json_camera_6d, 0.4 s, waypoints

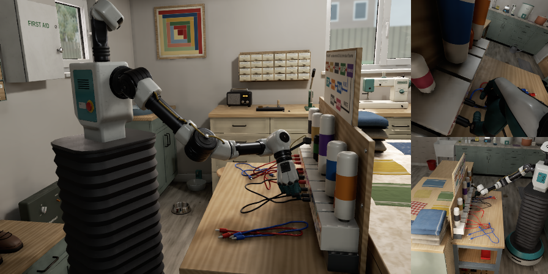R 344 218 1254, 39 90 21, -23 32 -92, 17, tips 17 23 107, 17 67 108, 6 44 74, -10 40 66, -21 39 60. Base. Camera 593, -4 -97 -22
{"arm": {"position": [0.344, 0.218, 1.254], "rotation": [0.892, -0.304, -0.334, -0.235, 0.320, -0.918], "gripper": 0.017, "thumb": [0.017, 0.023, 0.107], "index": [0.017, 0.067, 0.108], "middle": [0.006, 0.044, 0.074], "ring": [-0.010, 0.040, 0.066], "little": [-0.021, 0.039, 0.060]}, "base": [0.000, 0.000, 0.000]}

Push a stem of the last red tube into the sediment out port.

{"arm": {"position": [0.331, 0.199, 1.272], "rotation": [0.943, -0.323, -0.083, 0.022, 0.310, -0.951], "gripper": 0.013, "thumb": [0.018, 0.027, 0.107], "index": [0.017, 0.067, 0.108], "middle": [0.006, 0.044, 0.074], "ring": [-0.010, 0.040, 0.066], "little": [-0.021, 0.039, 0.060]}, "base": [0.000, 0.000, 0.000]}
